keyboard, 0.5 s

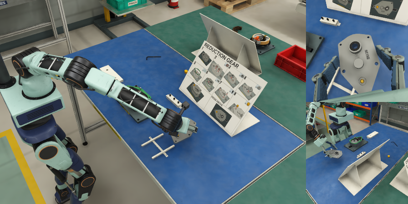R 120 963 899, 24 76 60, 93 -1 -36, 104. Base. Camera 1057, -1 67 74, 100 1 0

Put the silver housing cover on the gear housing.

> a37 r26 w33 k9 q31 j1 x9
